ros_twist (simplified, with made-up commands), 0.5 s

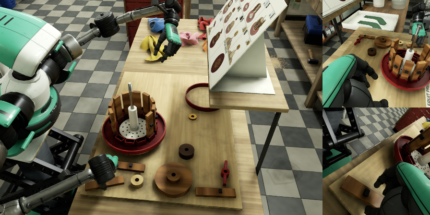R 400 -240 38, -1 0 -100, -31 95 0, 24, tips 15 19 124, 15 74 126, 6 43 74, -10 40 66, -21 39 60. L 540 235 239, -48 -34 -81, -57 82 0, 28, tips 15 -17 124, 15 -77 126, 6 -43 74, -10 -40 66, -22 -39 60. Base. Camera 652 -749 826, -8 75 -66, 99 10 -1

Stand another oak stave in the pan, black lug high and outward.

right_twist: {linear: {x: -0.001, y: 0.000, z: -0.020}, angular: {x: 0.00, y: 0.00, z: 0.00}}
right_gripper: {position: 0.024}
right_thumb: {thumb_x: 0.000, thumb_y: 0.000, thumb_z: 0.000}
right_index: {index_x: 0.000, index_y: 0.000, index_z: 0.000}
right_middle: {middle_x: 0.000, middle_y: 0.000, middle_z: 0.000}
right_ring: {ring_x: 0.000, ring_y: 0.000, ring_z: 0.000}
right_little: {little_x: 0.000, little_y: 0.000, little_z: 0.000}
left_twist: {linear: {x: 0.000, y: 0.000, z: 0.000}, angular: {x: 0.00, y: 0.00, z: 0.00}}
left_gripper: {position: 0.028}
left_thumb: {thumb_x: 0.000, thumb_y: 0.000, thumb_z: 0.000}
left_index: {index_x: 0.000, index_y: 0.000, index_z: 0.000}
left_middle: {middle_x: 0.000, middle_y: 0.000, middle_z: 0.000}
left_ring: {ring_x: 0.000, ring_y: 0.000, ring_z: 0.000}
left_little: {little_x: 0.000, little_y: 0.000, little_z: 0.000}
cmd_vel: {linear: {x: 0.000, y: 0.000}, angular: {z: 0.000}}
